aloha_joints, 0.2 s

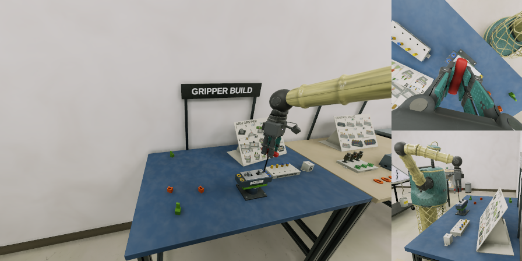R joints 162 40 18 108 -45 -72 -6, 649 -358 239, -1 0 -100, -54 84 0, 19. Torso joints 525. Base. Camera 143 -4 560, 92 -3 -39, -3 -100 0
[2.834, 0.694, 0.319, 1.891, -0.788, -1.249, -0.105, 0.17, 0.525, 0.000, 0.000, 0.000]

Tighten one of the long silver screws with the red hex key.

[2.791, 0.772, 0.414, 1.888, -0.868, -1.316, -0.530, 0.00, 0.524, 0.000, 0.000, 0.000]
